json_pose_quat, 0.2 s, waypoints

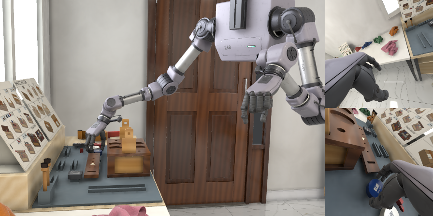R 460 -546 36, 0 0 -100, 97 26 0, 57, tips 15 11 124, 24 83 125, 5 83 125, -11 40 66, -27 37 59. L 380 300 294, 0 0 -100, -100 0 0, 38, tips 15 -10 124, 24 -82 125, 5 -44 74, -11 -40 66, -27 -38 59. Base. Camera 1228 884 438, -63 -77 -12, -77 63 2
{"right": {"position": [0.460, -0.546, 0.036], "rotation": [0.000, -0.608, -0.794, 0.000], "gripper": 0.057, "thumb": [0.015, 0.011, 0.124], "index": [0.024, 0.083, 0.125], "middle": [0.005, 0.083, 0.125], "ring": [-0.011, 0.040, 0.066], "little": [-0.027, 0.037, 0.059]}, "left": {"position": [0.380, 0.300, 0.294], "rotation": [0.002, -0.706, 0.708, -0.001], "gripper": 0.038, "thumb": [0.015, -0.010, 0.124], "index": [0.024, -0.082, 0.125], "middle": [0.005, -0.044, 0.074], "ring": [-0.011, -0.040, 0.066], "little": [-0.027, -0.038, 0.059]}, "base": [0.000, 0.000, 0.000]}

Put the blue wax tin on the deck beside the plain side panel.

{"right": {"position": [0.459, -0.547, 0.032], "rotation": [0.000, -0.608, -0.794, 0.001], "gripper": 0.034, "thumb": [0.015, 0.016, 0.124], "index": [0.024, 0.078, 0.125], "middle": [0.005, 0.075, 0.125], "ring": [-0.012, 0.040, 0.065], "little": [-0.027, 0.038, 0.059]}, "left": {"rotation": [-0.003, -0.704, 0.710, -0.003], "thumb": [0.014, -0.010, 0.124], "ring": [-0.012, -0.040, 0.065]}}
